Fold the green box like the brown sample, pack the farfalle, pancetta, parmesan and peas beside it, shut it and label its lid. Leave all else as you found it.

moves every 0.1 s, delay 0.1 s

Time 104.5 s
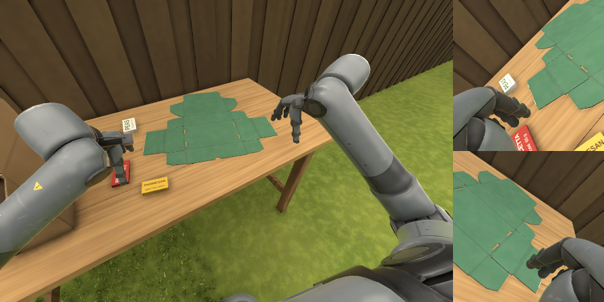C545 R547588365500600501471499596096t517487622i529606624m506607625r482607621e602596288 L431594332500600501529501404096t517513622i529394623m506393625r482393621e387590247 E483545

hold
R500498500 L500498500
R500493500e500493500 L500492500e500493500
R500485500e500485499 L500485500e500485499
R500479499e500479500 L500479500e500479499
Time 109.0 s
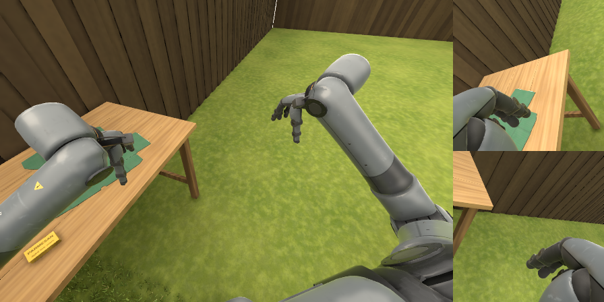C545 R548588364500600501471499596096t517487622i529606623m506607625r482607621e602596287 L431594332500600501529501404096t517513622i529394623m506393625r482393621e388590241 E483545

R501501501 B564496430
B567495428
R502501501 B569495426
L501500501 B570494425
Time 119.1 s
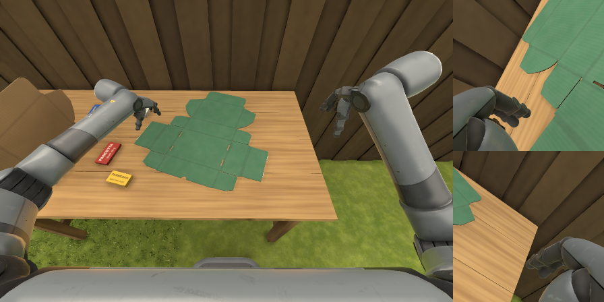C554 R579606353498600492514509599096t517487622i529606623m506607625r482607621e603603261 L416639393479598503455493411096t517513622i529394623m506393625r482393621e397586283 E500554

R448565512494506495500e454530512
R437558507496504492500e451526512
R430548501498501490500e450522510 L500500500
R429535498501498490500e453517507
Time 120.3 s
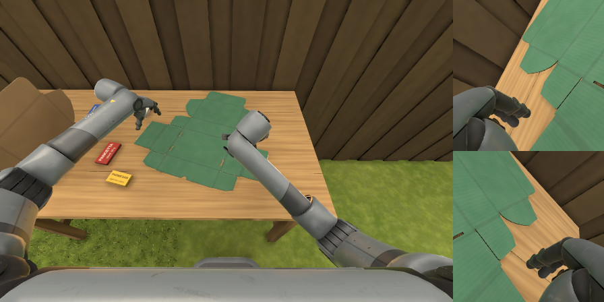C554 R530639355519598489518507598096t517487622i529606623m506607625r482607621e568618268 L416639393479598503455493411096t517513622i529394623m506393625r482393621e397585283 E500554

R504515510 L503515509
R507531518501500500500 L506531518501501501500
R507539518 L507540517
R504539512 L504538512
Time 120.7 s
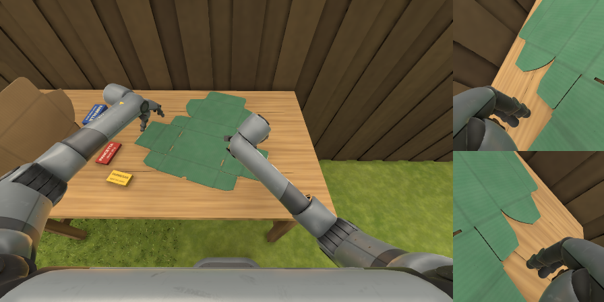C554 R532649360519598489519507598096t517487622i529606623m506607625r482607621e568618268 L418649399478598503455493411096t517513622i529394623m506393625r482393621e405588288 E500554

R501527504 L501526504
R500514500 L500513500
R500508499 L499508499
R500507499 L500508499
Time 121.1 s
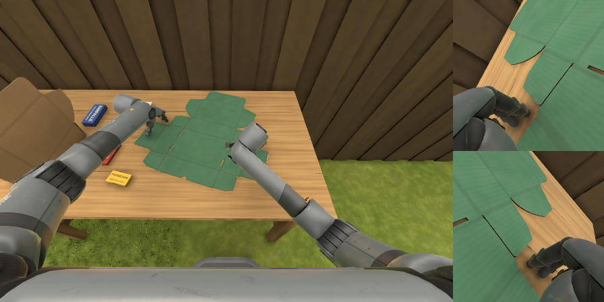C554 R532658362519598490518506598096t517487622i529606623m506607625r482607621e568619268 L418657401478597505455494411096t517513622i529393623m506393625r482393621e409590291 E500554

R500505500 L500508499
hold
hold
R498502494 L504505491
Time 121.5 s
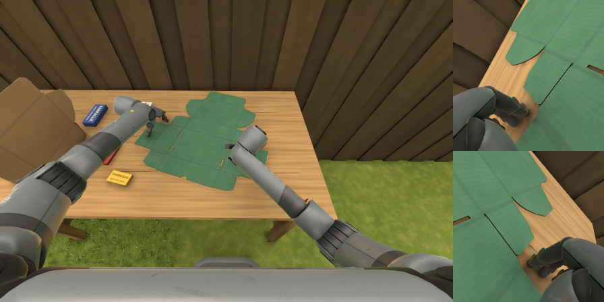C554 R532658362519598491518505598096t517487622i529607623m506607625r482607621e568619268 L418657401479598506455496411096t517513622i529393623m506393624r482393621e409591291 E500554

R498502489 L510504481497499501500
R508502492499497500500i500498501 L516503474497496501500i500502501
R521502499499493500500 L520503470498494501500i500503501
R529502505498492500500 L523503470498492501500
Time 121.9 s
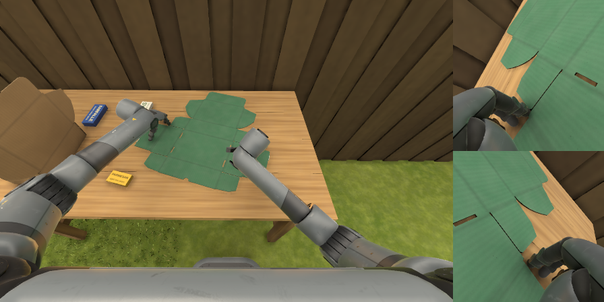C554 R536658359520598492513505599096t517487622i529607623m506607624r482607621e572619264 L424657391478597504459495409096t517513622i529392623m506392624r482393621e404595282 E500554

R531502506498492500500i500498501m500499500 L525504471498492500500i500503501
R531502506499492500500e524494496 L524504472498492500500i500503501
R530502506499492500500 L523504472498492501500i500504501e498510484
R530503506499492500500 L524504471498492501500e500509486
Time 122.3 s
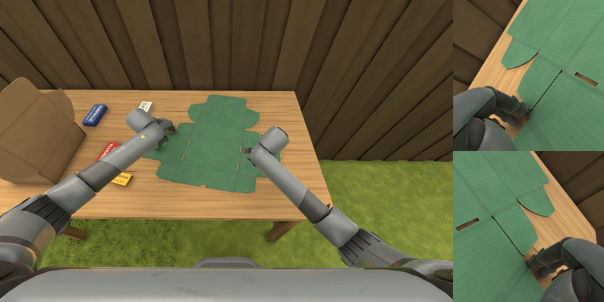C554 R549658362521598495499505600096t517487622i529606624m506607624r482607621e582617262 L435657378478597501473495404096t517513622i529393623m506393625r482393621e402600274 E500554

R531503507499491500500 L524504471498492500500
R531503507499492500500 L524504471498492500500i499505502
R528503506499493500500 L522504474498492501500i499506502
R519503503498495500500 L514504483498495501500i499505502
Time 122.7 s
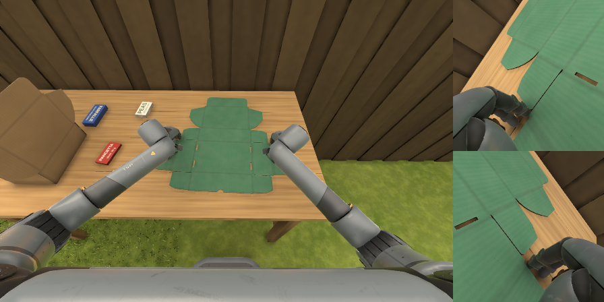C554 R560658365521598498488505599096t517487622i529606624m506607624r482607621e589614260 L444657367478598499484496401096t517513622i529394623m506393625r482393621e403605267 E500554

L506504493
L501504498497500500500i500505501
R501503501499501499500
Rm500501500
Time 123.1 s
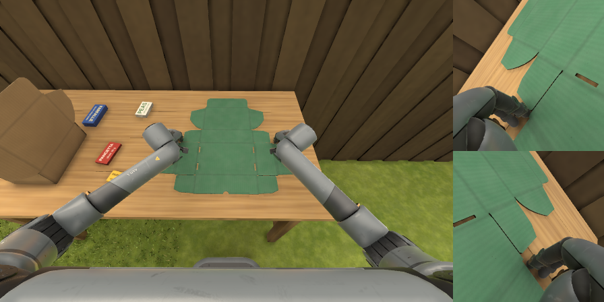C554 R561658365521598498487505599096t517487622i529605624m506607624r482607621e591613260 L445657367478598499485495401096t517513622i529393623m506393625r482393621e404606267 E500554

hold
Li499507502 B499500500
Li499508503 B492500500
Li499510503 B478500500
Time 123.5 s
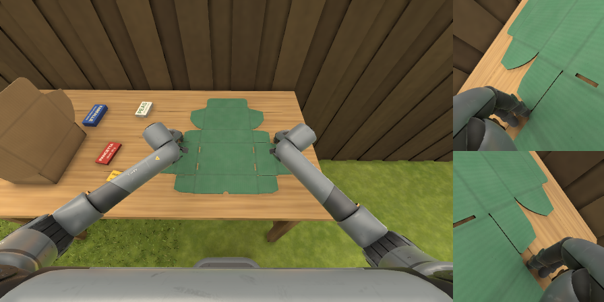C554 R561658365521598498487505599096t517487622i529607623m506608624r482607621e590613260 L445657366478598499485495401096t517513622i529393623m506393625r482393621e404606266 E500554

Ri500499500m500499500 Li499513504 B463500500
Rm500497501 Li498515504 B451500500
Ri500497501m500496501 Li498515504 B444500501
R500502497 Li499513503 B442500501
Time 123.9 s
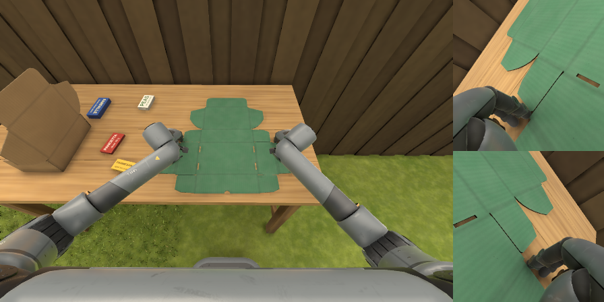C554 R561658366521598498487505599096t517487622i529605624m506607625r482607621e590613264 L445657367479598499485496401096t517513622i529399625m506393625r482393621e403606270 E500554

Rm500499500 Li499512502 B446500501
Rm500501500 B454500500
Ri500501500 Li499510502 B465500500
Li499509502 B480500500
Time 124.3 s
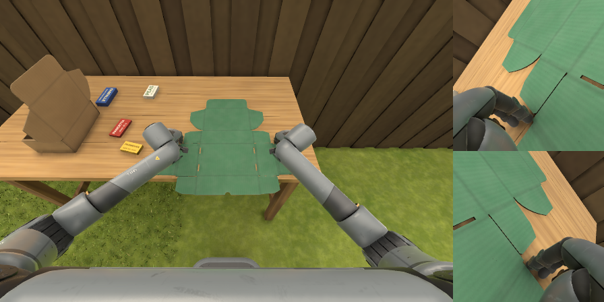C554 R561658366521598498487505599096t517487622i529605624m506607625r482607621e590614261 L445657367479598499485496401096t517513622i528403626m506393625r482393621e403606268 E500554

hold
hold
Li500505501
Ri500501500 Li500501500
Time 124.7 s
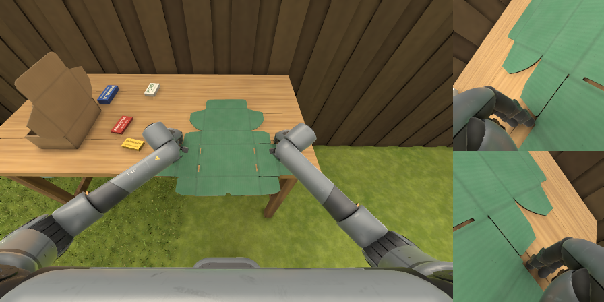C554 R561658365521598497487505599096t517487622i529605624m506607625r482607621e590613260 L445656367479598499484496401096t517513622i528409627m506393625r482393621e403606267 E500554

Li500499500
Li500498499
Li500497499
Li500496499
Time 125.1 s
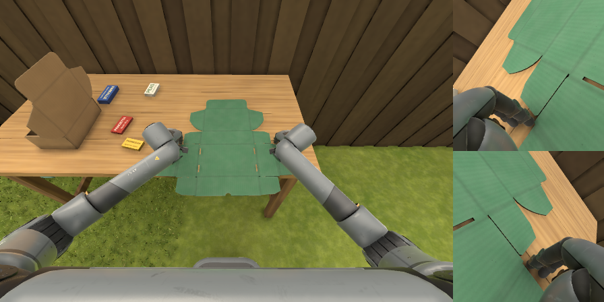C554 R561658365521598497487505599096t517487622i529606624m506607625r482607621e590613261 L445656367479598499484496401096t517513622i528407626m506393625r482393621e403606267 E500554

hold
hold
R499503492 L498505491498500500500i500496499
R498502483 L496506482497499500500i500495499
R499494485m500499500 L497497484
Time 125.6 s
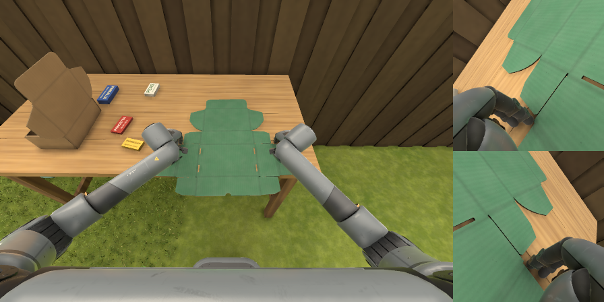C554 R561658361521598498487505599096t517487622i529607623m506608624r482607621e591614257 L445657363479598499485496401096t517513622i529398624m506393625r482393621e402606263 E500554

R497485491t500503501m500496500r500497500 L498487493497500501500t500497501i499507502m500503500r500503500
R481485491500503502500t500504501i500498500m500498500 L498486509500505498500t500495501i500504500m500505500r500505500
R464491487502506504500t500511503i500494502m500496501r501494500 L496491521503509495500t500493502i500504500m500507500r501507500
R456495483503508504500t500501500i500498500m500498500r500498500 L493495526504511493500t500490501i499507499m500511500r501510500
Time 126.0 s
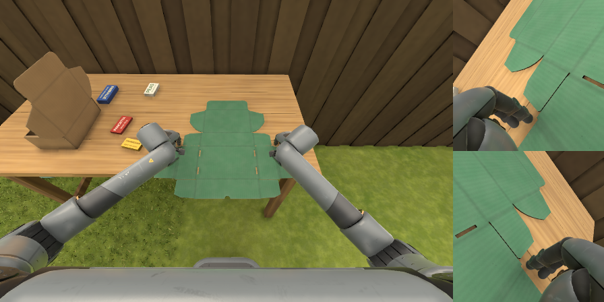C554 R553653356518598497492504600095t517492623i529601625m506605625r482603621e588616255 L443652365482598500478497402091t517508623i528404625m506398624r482398621e399603264 E500554

R455495482504509504500t500503501i500497500m500495500r500495500 L493495526505511492500t500486500i500505499m500512500r501512500
R455497481504508505500t500503499i500498499r500495500 L493495525505511492500i499508499m500512500r501512500
R456497481504508505500t500505500i500497499m500493500 L494495525505511493500t500490500i499510500m500512500r501512500
R457497482504509505500t500504500i500497498m500495500r500495500e476508493 L495495526506511493500t500489500i499513500m500512500r501512500
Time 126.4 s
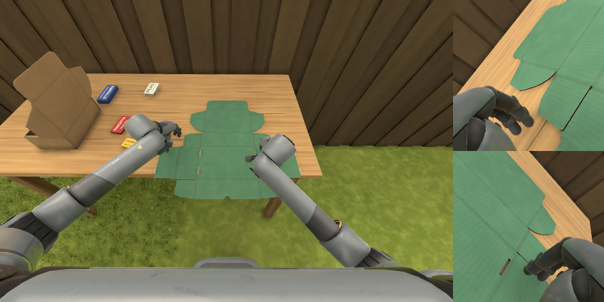C554 R536652350512599501502499600085t517496624i528595627m506600625r483598621e578621251 L442651375493599508464505407067t517495623i527412624m506411625r484411621e398599268 E500554

R456497482504509505500t500504500i500496498m500493500r500495500e476507494 L495496526506510492500t500487500i499513500m500512500r501512500
R456497482504508505500t500505500i500500499m500495500r500495500 L494496526505510492500t500489500i499512500m500512500r501512500
R458499482503507505500i500497500m500495500r500495500 L493495526505511493500t500498500i500505500m500505500r500505500
R466509485503506504500t500504500i500496500m500495500r500495500e489502501 L493495526505511493500t500498500i500505500m500505500r500505500
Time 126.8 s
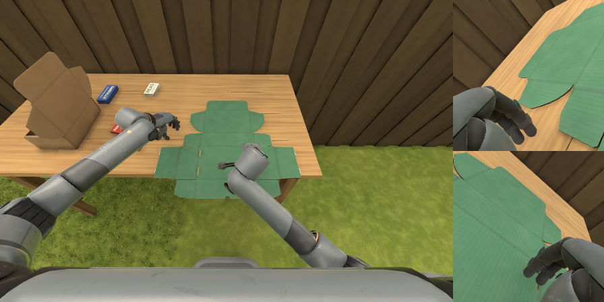C554 R514651341504600507517493598073t517502624i528592625m506592625r483591621e567624248 L440648388507598517449518416038t517482624i526429625m506427625r485427621e397594276 E500554

R476518489502505503500t500504500m500495500e499500504 L494496524505510493500t500497500i500505500m500505500r500505500
R489515495t500505500i500499500m500499500e501500502 L498497515503506496500
R496505499t500514500i500494500m500497500r500499500 Lt500495500i500505500m500505500r500505500
Rt500501500i500499500m500499500 Lt500495500i500505500m500505500r500505500
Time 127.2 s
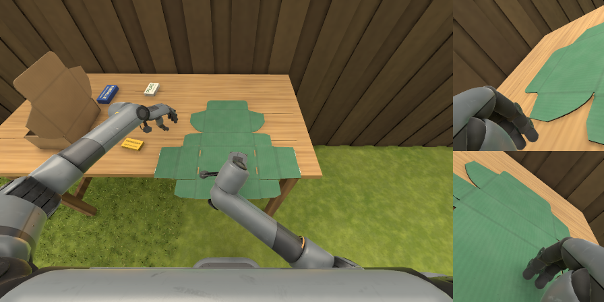C554 R508656338502600508522491597065t517507624i527588625m506588625r484588621e566624248 L438647395515597520442525422031t517479624i525433625m506431625r485431621e399590281 E500554

L500500499t500495500i500505500m500505500r500505500
Lt500495500i500505500m500505500r500505500
Lt500495500i500505500m500505500r500505500
Lt500495500i499505500m500505500r500505500
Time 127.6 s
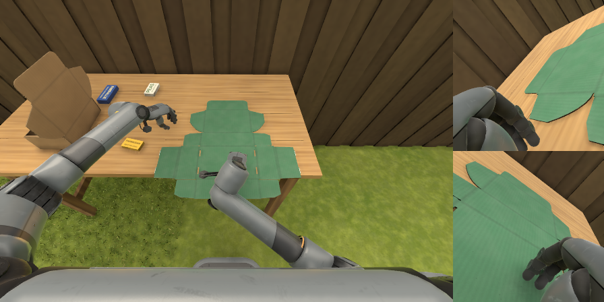C554 R507655338502600508521492597063t517507624i527587625m506587625r484588621e566624249 L438647395515597520442525422018t517473624i525440625m506438625r486438621e400591282 E500554

Lt500495500i499506500m500505500r500506500
R500500499 Lt499494500i499506500m500505500r500506500
Lt499494500i499506500m500505500r501506500
Lt500494500m500505500r500505500
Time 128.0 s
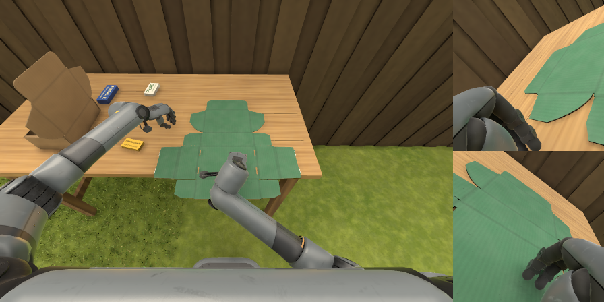C554 R507656338502600508521492597063t517507624i527587625m506587625r484588621e566624249 L438647395515597520442525422006t517467624i524446625m506443625r487445621e400591282 E500554

R501502500502500500500 L501500500t500494500m500505500
R504507497506500500500 L503502502500501499500t500494500
R506511495511500500500 L505503503501502499500t500498499i500501499m500501499
R505508494515500500500 L505504504501503500500t501489496i500506497m500503498
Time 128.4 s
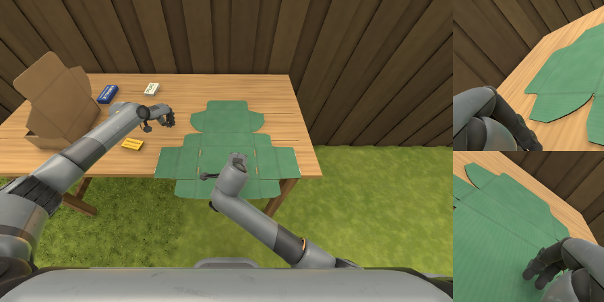C554 R508657338502599514521485597064t518507624i527587625m506587625r484588621e570624245 L439648396516597520442526423000t516461624i524448625m506449625r487448621e401591283 E500554

R503506495517500499500t498499500 L504504504t502481492i499511495m500505497
R501504496519500500500 L505504505499502500500t503478491i499512495m500506498
R500504496519500500500 L505505505500502500500t502487496i499508497m500503499
R501505496519500500500t498500500 L505505504500502500500t501497499i500503499m500501500
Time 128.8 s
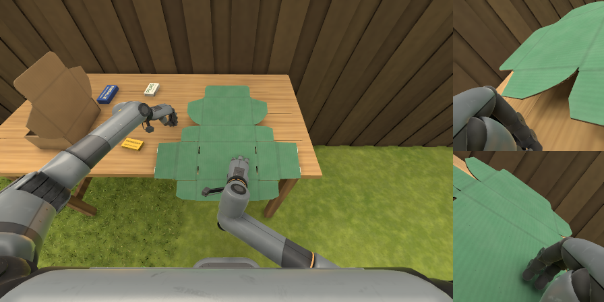C554 R509658336502591542522459588065t517506624i527587625m506587625r484588621e575623240 L441650398517597520439526425000t516457623i524449625m506450624r487448621e404591286 E500554

R501505496519500499500 L505504504500502500500t501500500i500501500m500500499
R501505496518500499500e510497504 L505503505500502500500i500501499m500500499
R501505497518500500500e508497507 L504505505500502500500m500501500
R501505498519500500500 L505505504500502500500m500501500
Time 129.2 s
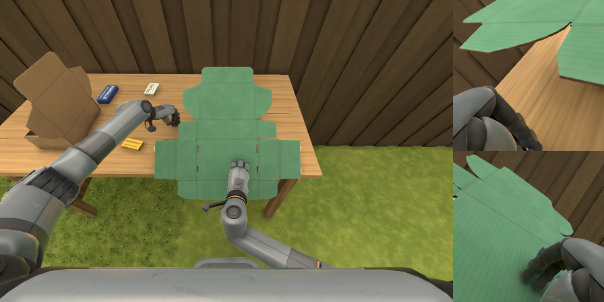C554 R509659335502579562521439577064t517506624i527587625m506587625r484588621e578622241 L443651400517597519437526427000t516459623i524448625m506449624r487448621e407591289 E500554

R501505498519500500500t499500499 L505504504500502500500
R501506498518500500500 L505504505500502501500
R501505499516500499500 L504504505500502501500
R501503501510500499500
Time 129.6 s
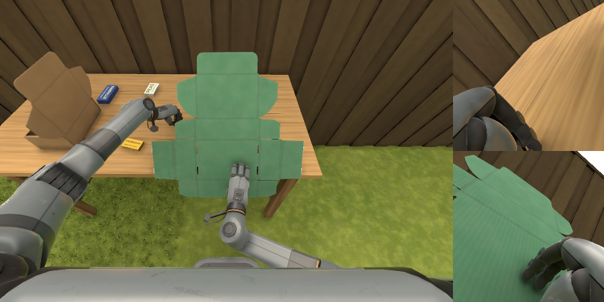C554 R509660334502559580521421558064t516506623i527587625m506587625r484588621e577622244 L445653401517597519434526429000t516459623i524448624m506449624r487448621e411591292 E500554

L501501501
Rt499501501
R500501502500500500500m500501500
Rt500501501 L503500499501502499500
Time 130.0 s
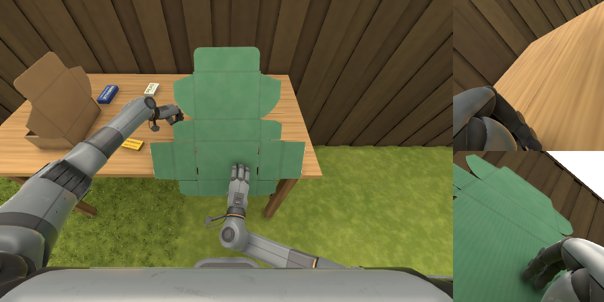C554 R509660334502555584521418553065t516506623i527587625m506587624r484588621e577622245 L446653402517597519434526429000t516459623i524448624m506450624r487448621e411591292 E500554

L512497497504508498500
L521495494507514497500
L525494494509516497500i500503500
L526495494509516497500
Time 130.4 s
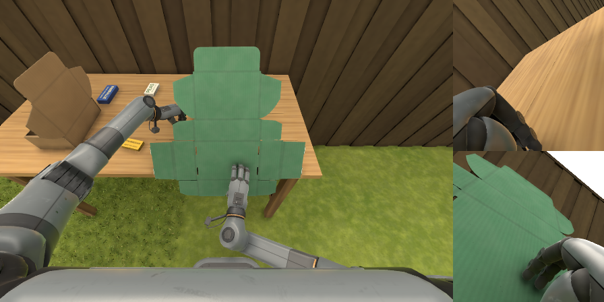C554 R509660334502555584521418553064t516507624i527587625m506588624r484588621e577622244 L453651400524594525424534445000t516459623i524448625m506450624r487448621e413593291 E500554

Rt501500500 L525495494509516497500i500503499
L525494494509516497500
L525494494509516497500
L525495494509516497500
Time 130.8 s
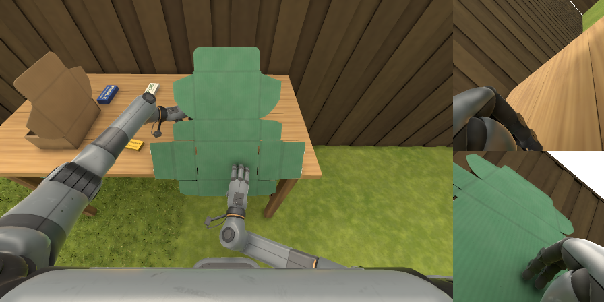C554 R509660334502555584521418553064t516507624i527587625m506588624r484588621e577622244 L463649397533589530416543466000t516459623i524448625m506450624r487448621e418594293 E500554

Rm500500501 L525494494509516497500
Rt502500500 L525494494509517497500
L525494495509517497500
R501500504498500500500 L522495495507514498500
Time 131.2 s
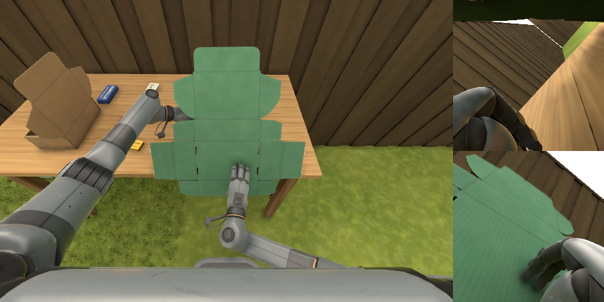C554 R509660334502555584521418553064t516507624i527587625m506587625r484588621e577622245 L476646395546582533413550498000t516459623i524448625m506450624r487448621e425593298 E500554

R501499505491500500500 L513497495501507500500
R501498506485501500500 L503498496496501501500
R501498506483501500500t502500500 L499499496494499502500e492499498
R500498506483500500500m500501500 L500499496494499502500e491499498
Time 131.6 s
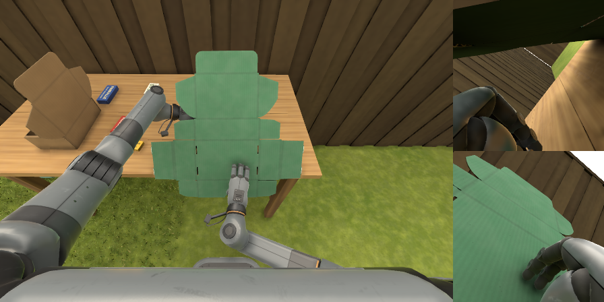C554 R509660335502569572521429568065t517506624i527587625m506587625r484588621e578622241 L479644392547584528413549502000t516459623i524448625m506450624r487448621e425592299 E500554

R500498506483500500500 L501498496494499502500e493500496
R500498506482500500500 L501498495494499502500e494501497
R500499507482500500500t499500500m500501500 L501498496495499502500e494500497
R500501507481500500500 L501498496495498502500e493500498
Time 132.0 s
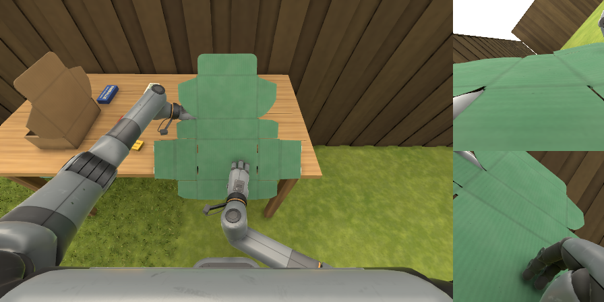C554 R509658336502585553521448583064t518506624i527586625m506587625r484588621e576623239 L479644390545587522411546496000t516459623i524448625m506450624r487448621e423592298 E500554

R500504508480500500500 L501499497494498502500
R500506508480499500500i500502500 L500499497494498503500
R500509508479499500500i500503500 L501498498495499503500
R500509508479499500500 L500499497495499503500t501497499i500503499
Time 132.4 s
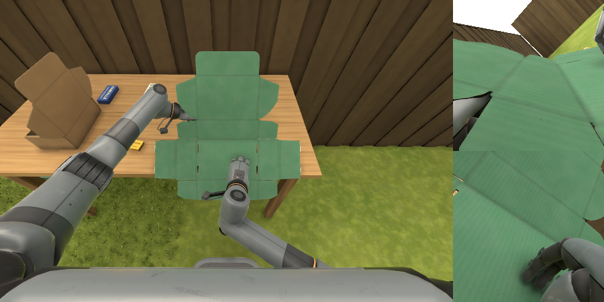C554 R509657337501595531521470593064t517506624i527585624m506588624r484588621e571624240 L480643387541590515410543491000t516459623i524448625m506450624r487448621e421592297 E500554

R500509507479499501500i500503501m500499500e487502517 L500498497495498503500
R500508506479499501500i500504501e489500520 L499499496495498503500
R501507505479499501500e493498525 L501499496494499502500i500502499
R501506504482499501500e497497526 L502497491495500503500
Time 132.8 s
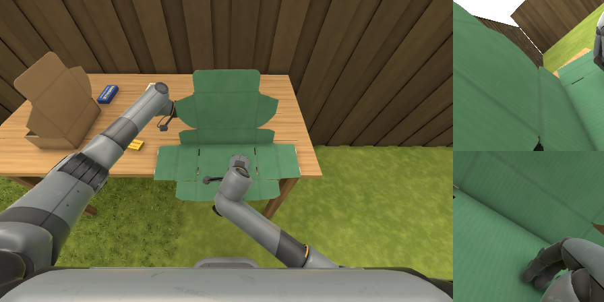C554 R509659338499600504521496598065t517506624i527586625m506588624r484588621e567624248 L480643385538592508409539486000t516459623i524448625m506450624r487448621e419591297 E500554

R501505502489500501500i500504500m500499501e499498516 L505493478497504504500
L506492465499508505500
R500507499i501505500 L506494462500509505500
L506499465500507504500
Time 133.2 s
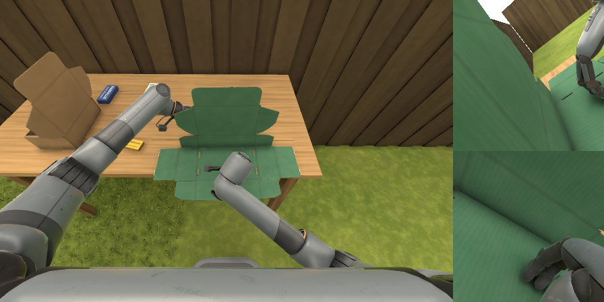C554 R509658339498600496521504598064t517506624i527586625m506587624r484588621e567624252 L481640374533594503406533492000t516459623i524448625m506450624r487448621e411592291 E500554

Ri501505499 L506504470499505503500t502490497i499507498m500502499
L505507476499504502500t503479491i499513495m500506497
Ri500505499 L503506487t505468483i498519490m500509495
Li498519490
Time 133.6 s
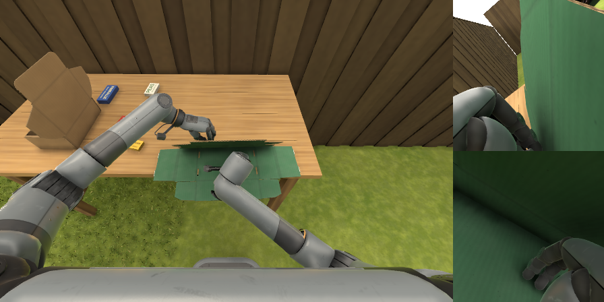C554 R509658339499600496521504598065t517506624i527590624m506586624r484588621e567624252 L483641362529596501404529499000t515456622i524450624m506450624r487448621e407594286 E500554

Rm500502502
Ri500500501
Rm500503502 L498499506500499499500t505476487i499515492m500507496
R501507499i500497500 L494494524500497498500t504484492i499510495m500505498
Ri500496500m500504502 L488491541500494497500t502492496i499506498m500502499
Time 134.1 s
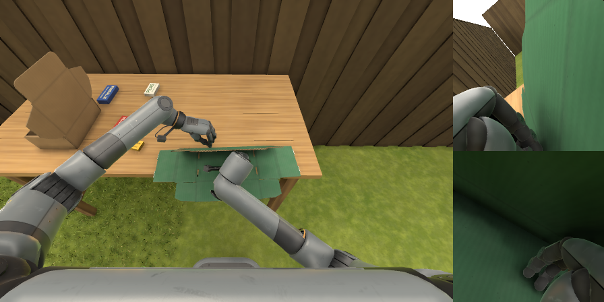C554 R509658339499600496521504598066t517506624i528591625m506586624r484588621e567623252 L483641363530595501405530498000t515455621i524449624m506450624r487448621e408593288 E500554

R501507500497500500500 L481497547500490495500t501500499i500502499m500500501
L475503544500487495500t500503500i500501500m500499500
Rm500505501 L468508537500487499500i500501500m500499500
Rm500506501 L464511530500488503500i500500501m500499500e503490509
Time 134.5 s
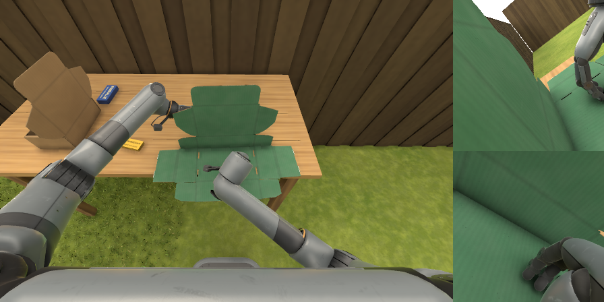C554 R509658339499600496521504598064t517506624i527588625m506585625r484588621e567623252 L472640383535594506408535482000t515459622i524448625m506449624r487448621e414591294 E500554

Ri500499500 L461513525500488505500e499490506
Rm500506501 L459515517499488506500i500501499
L458515503498491507500t500499500m500501500
Ri500498500m500507502 L458515490498494507500
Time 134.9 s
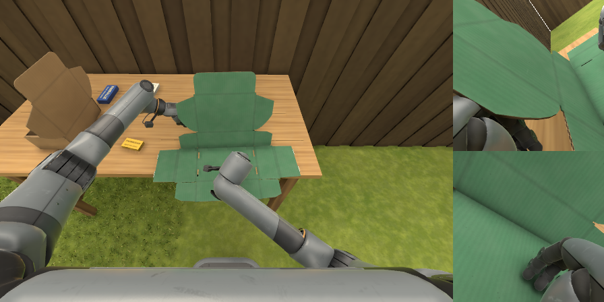C554 R509658339499600496521504598065t517506624i527588625m506585624r484588621e567623252 L457646390527596509410529467000t515460622i524449625m506448625r487448621e412588295 E500554

L458515483498495507500t501498500
L458516480497495506500
Rm500508501 L458516478497495506500
Ri500501500 L459516478497496507500i500502500e476497478
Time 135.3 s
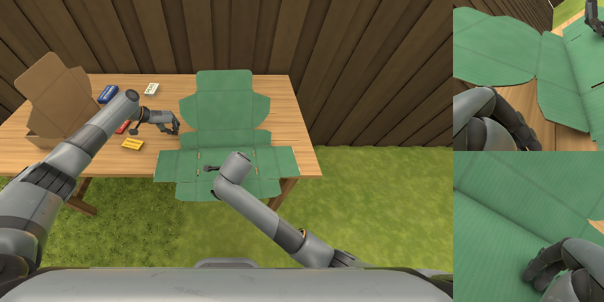C554 R509658339499600496521504598064t517506624i527586625m506586625r484588621e567624253 L438652383517598507411519459000t516459622i524448625m506449625r487448621e402590285 E500554

Ri500501500 L460515479497496507500
R501504499499499501500 L465513482497496506500
R502494495502498500500 L480508490m500502499
R503486491506496499500m500507501 L494503498i500502499
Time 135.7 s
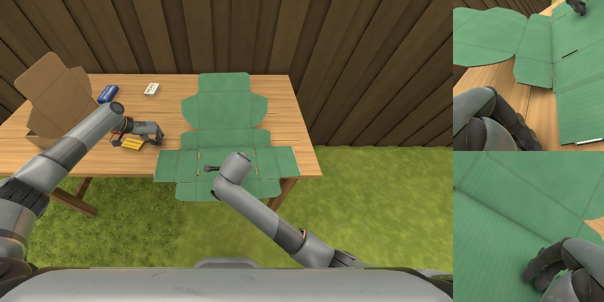C554 R509658338499600497520503598066t517506624i527587625m506589625r484588621e568624251 L422658374508600504412509454000t516459622i524448625m506449625r487449621e395588278 E500554

R503486486511494499500m500499500 Lt501490497i499507497m500504498
R503491482513493499500m500495499 Lt503478491i499514493m500507496
R503494480515492499500m500494499 Lt505469485i498520490m500510495
R503495480515492499500 Lm500509495
